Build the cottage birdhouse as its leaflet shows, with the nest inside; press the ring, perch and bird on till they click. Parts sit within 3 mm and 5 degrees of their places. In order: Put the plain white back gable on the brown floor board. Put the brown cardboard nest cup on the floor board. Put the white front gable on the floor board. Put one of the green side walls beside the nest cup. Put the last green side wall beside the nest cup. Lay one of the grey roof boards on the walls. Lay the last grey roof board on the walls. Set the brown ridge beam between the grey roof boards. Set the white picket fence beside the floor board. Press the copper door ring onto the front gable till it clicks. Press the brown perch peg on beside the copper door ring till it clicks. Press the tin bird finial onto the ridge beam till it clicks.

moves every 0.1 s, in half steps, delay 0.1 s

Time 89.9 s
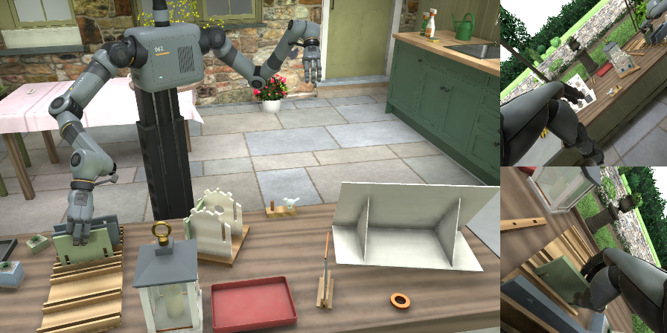C528 R370675478471595492528500404029t517524623i526570624m506570624r487540567e331613580 L557609642499598479503521598096t517513622i529394623m506393625r482393621e507624713

Ri500496500m500495500
Rt500504500i500496500m500495500
Ri500496500m500495500
Rt500503500i500496500m500495500
Rt500503500i500496500m500495500
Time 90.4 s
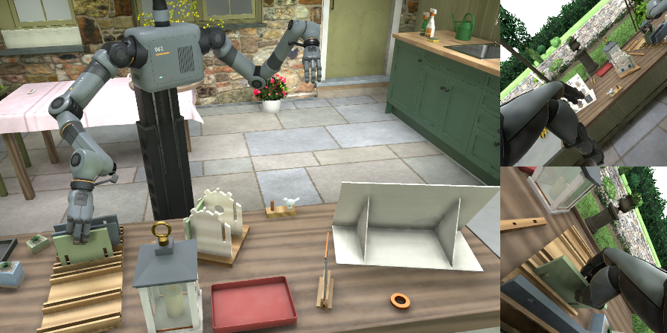C528 R370675478471595492528500404016t517531623i525563624m506563624r487540567e331613580 L557609642499598479503521598096t517513622i529394623m506393625r482393621e507624713

Rt500504500i500496500m500495500
Rt500504500i500496500m500495500
Rt500504500i500496500m500495500
Rt500499500i500496500m500500499
Ri500495500m500501499
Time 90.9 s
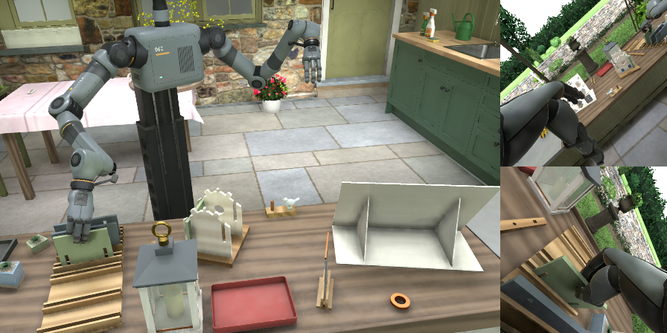C528 R370675478471595492528500404007t517534624i524558625m506556625r487540567e331613580 L557609642499598479503521598096t517513622i529394623m506393625r482393621e507624713

Rt501509498i500498499m500495498
Rt503522492i499493496m500489496r500500497
Rt504533486i499487494m500485493
Rt504533484i499485493m500484491r500500497
R500490500t504532485r500500497
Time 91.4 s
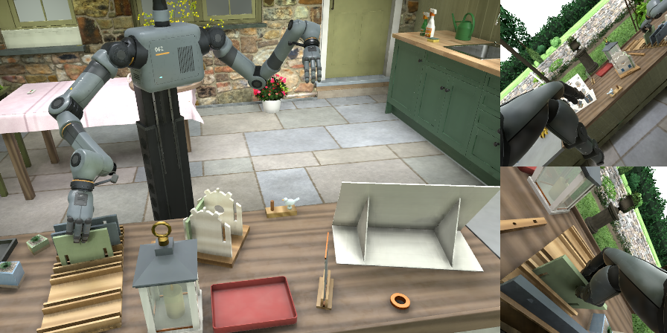C528 R370675478471595492528500404003t517536623i524556624m506555624r487540564e331613580 L557609642499598479503521598096t517513622i529394623m506393625r482393621e507624713

R500472500t505531485r500500497e489484497
R503456500i499485493r500500497e485476495
R510446502500498500500r500500497
R532440503501494499500
R568440506504486496500i499484493m500483491r500501498
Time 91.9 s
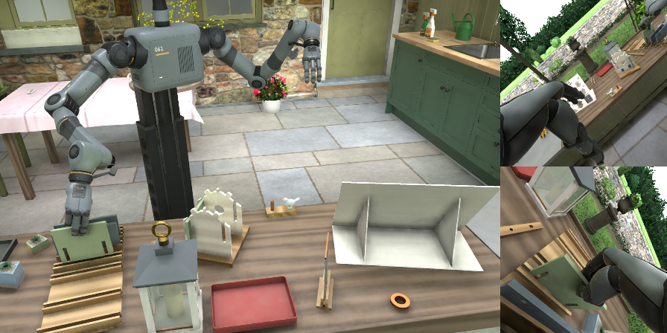C528 R371667478470595491528500404003t516537623i524556624m506555624r487540560e328609579 L557609641499598479503521598096t517513622i529394623m506393625r482393621e507624713

R593440507507480496500
R603438509507478496500
R606438509506478495500r500501499
R606438512506476495500
R606438512504474496500
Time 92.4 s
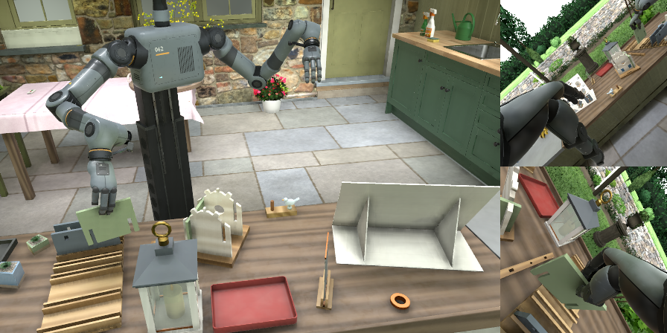C528 R395650480476597491545503411003t517537623i524556624m506555624r487542558e335606573 L557609641499598479503521598096t517513622i529394623m506393625r482393621e507624713

R606440512503474497500
R607442513503472497500
R610442513501472499500
R610444513500472497500
R610448516499470499500
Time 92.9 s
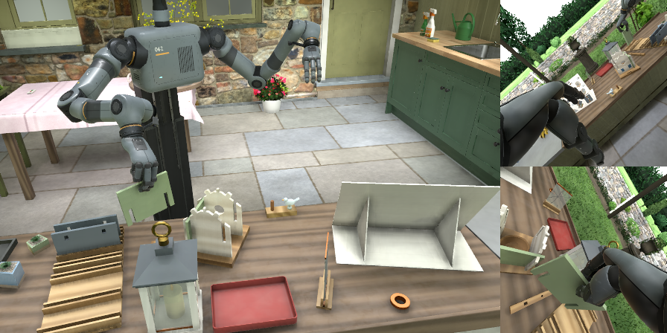C528 R425634484480597488566504425003t517537623i524556624m506555624r487542557e350602564 L557609642499598479503521598096t517513622i529394623m506393625r482393621e507624713

R610452519497470500500e566476477
R611454520496468498500
R614460520494468500500
R617470521493466501500
R616490523492466500500
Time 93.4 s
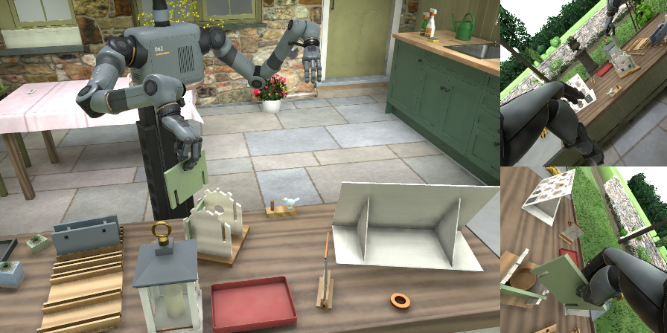C528 R455622489485597480585503448003t517537623i524556624m506555624r487542557e370597558 L557609642499598479503521598096t517513622i529394623m506393625r482393621e507624713

R612518525492466500500
R588546519490472501500
R558566512493482501500
R528568507497492500500
R511552503499496499500
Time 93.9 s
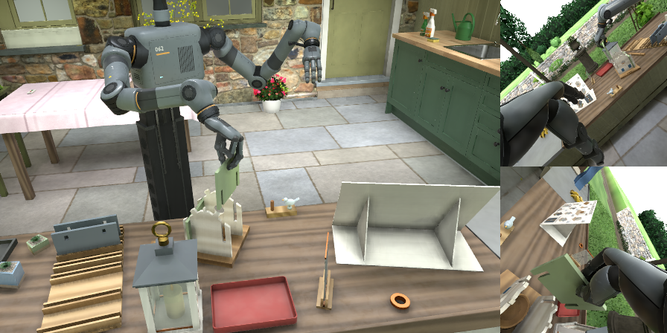C528 R482628494490595470596501472003t517537623i524556624m506555624r487542557e388596560 L557609642499598479503521598096t517513622i529394623m506393625r482393621e507624714

R503530500t504530486m500483490r500501499
hold
R499502501
hold
hold
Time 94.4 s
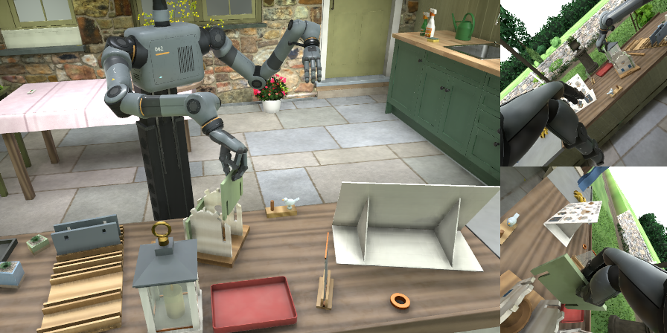C528 R484636495491595469597501474003t517536623i524556624m506555624r486543556e389599562 L557609642499598479503521598096t517513622i529394623m506393625r482393621e507624713

hold
R493512498499496499500
R487526498497494497500
R486534499497494497500
R487536501499494499500
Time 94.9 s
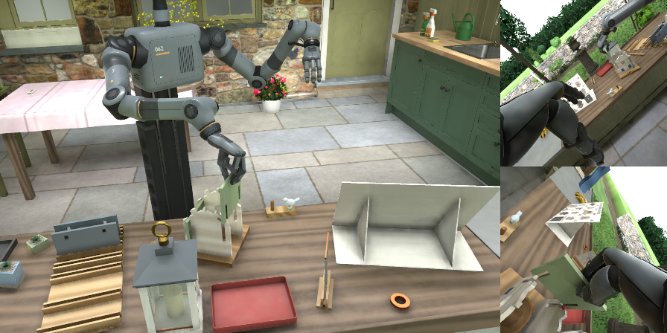C528 R482640494493595468597499477003t517536623i524556624m506555624r486543556e387601562 L557609642499598479503521598096t517513622i529394623m506393625r482393621e507624713

R492546500
R497550500
R501542501
R501530501
R497520503
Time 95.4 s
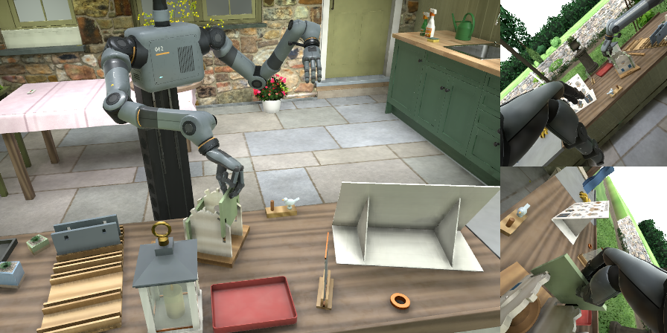C528 R481651494494594468598499479003t517536623i524556624m506555624r486543556e386605564 L557609642499598479503521598096t517513622i529394623m506393625r482393621e507624713

R493514504
R491512502i499485493m500482489
R491514502
R496516501
R500516500
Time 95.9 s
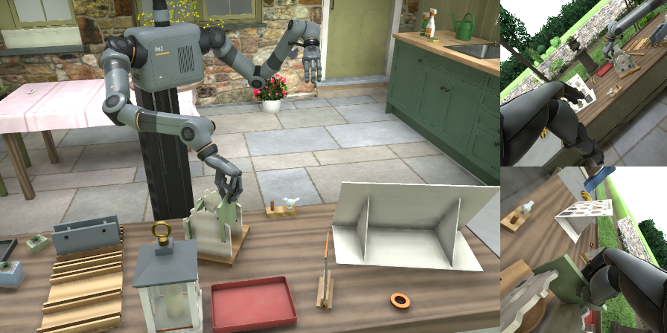C528 R479656495495594468598498479003t517536623i524556624m506555624r486543556e385607565 L557609642499598479503521598096t517513622i529394623m506393625r482393621e507624713

R500510500
hold
hold
R503516500
R504538499
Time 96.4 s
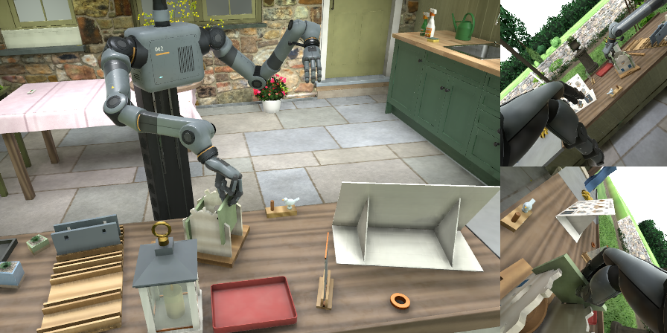C528 R479658495495594468598498479003t517536623i524556624m506555624r486543556e385608565 L557609642499598479503521598096t517513622i529394623m506393625r482393621e507624713

R503554500
R503558500
R501550501
R501536501
R501518501
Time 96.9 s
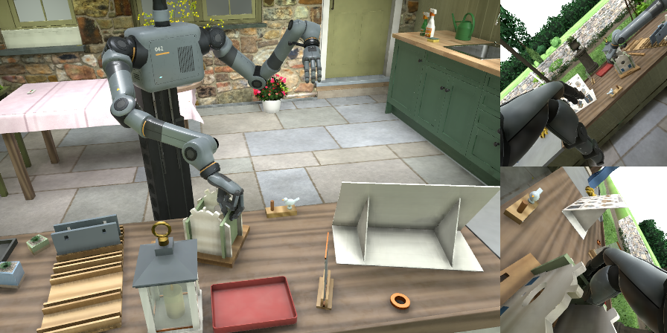C528 R480672495494594468598499479003t517536623i524556624m506555624r486543556e390611568 L557609641499598479503521598096t517513622i529394623m506393625r482393621e507624713

hold
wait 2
R501502499
hold
R500502500
hold
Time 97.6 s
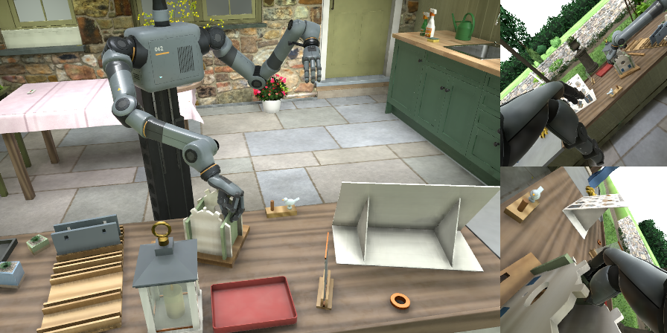C528 R480672495494594468598498479003t516536623i524556624m506555624r486543556e391611568 L557609642499598479503521598096t517513622i529394623m506393625r482393621e507624713

Rt502519493i499491497m500489494
Rt500503499i500498499m500498499
Rt500499500i500501500m500501500
Rt500499500i500502500m500501500
Rt500499500i500502500m500502500
Rt500499500i500503500m500503500
Rt501495499i501506500m500508500r500499503
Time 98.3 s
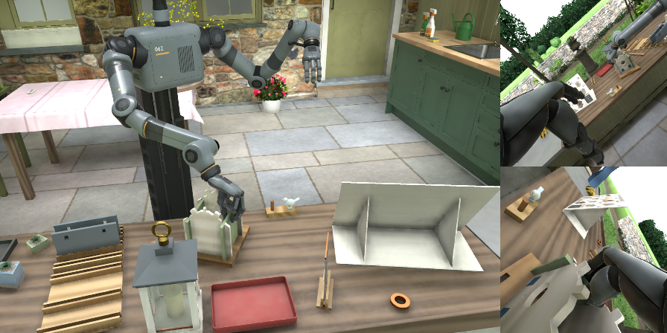C528 R480673495494594468598498479008t516533624i524558624m506557624r486543556e391611569 L557609642499598479503521598096t517513622i529394623m506393625r482393621e507624714

Rt501494499r500498506
Rt501496500i500504500r500497506
Rt500499501r500498506
R500492500t500498501i500504501m500504501r500499505
R499476501m500504500
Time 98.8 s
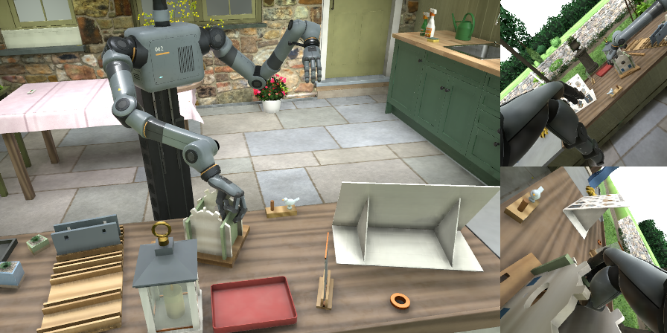C528 R480673495494594468598498479020t517527623i525564624m506564624r487540563e391611569 L557609642499598479503521598096t517513622i529394623m506393625r482393621e507624714

R497460500
R499448501m500501500
R496434501500502500500t500497500i500503500m500502500
R484418501497506503500
R460418501494512505500
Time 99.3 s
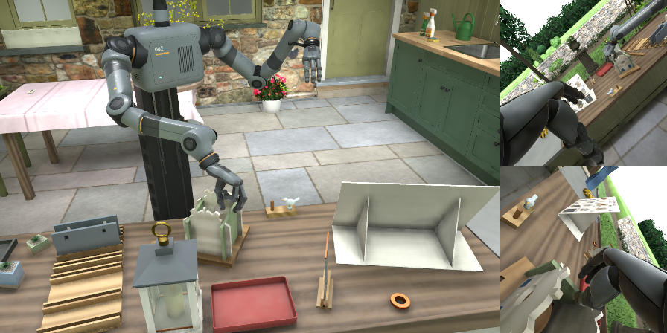C528 R480661495494594467598498478027t517525624i525568625m506569625r487540566e387609566 L557609642499598479503521598096t517513622i529394623m506393625r482393621e507624713

R425440504491524511500
R399468506487532515500
R388492505484536518500
R387508504484538518500
R387516504484538518500
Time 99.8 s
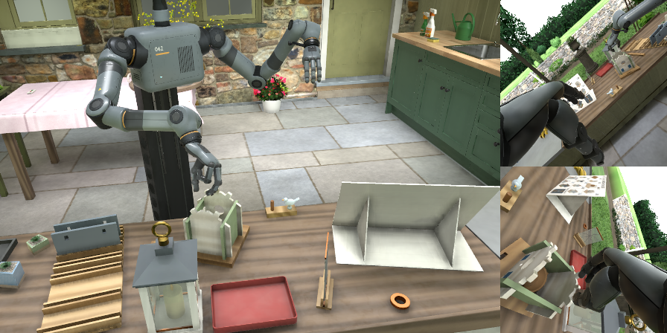C528 R458647495477589461590504456030t517523624i526570625m506570624r487540566e369610565 L557609642499598479503521598096t517513622i529394623m506393625r482393621e507624713

R388520505484538518500
R388526505484538518500
R387530504484538518500e451506518
R388532502484538518500
R388534502484538518500
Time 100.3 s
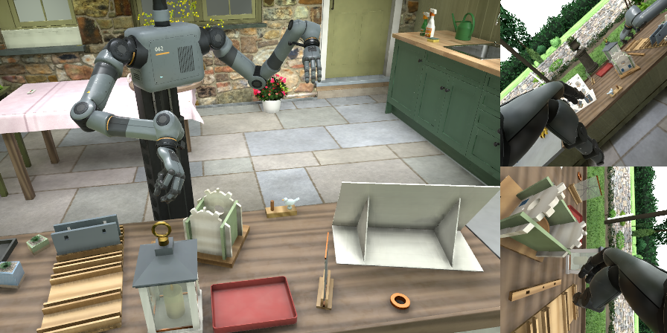C528 R427652496450577461568507427030t517523624i526570625m506570624r487540566e353614570 L557609642499598479503521598096t517513622i529394623m506393625r482393621e507624713

R389536504484536518500
R391536502484536518500
R398534501485534516500
R412530502488528514500
R435524500491522511500
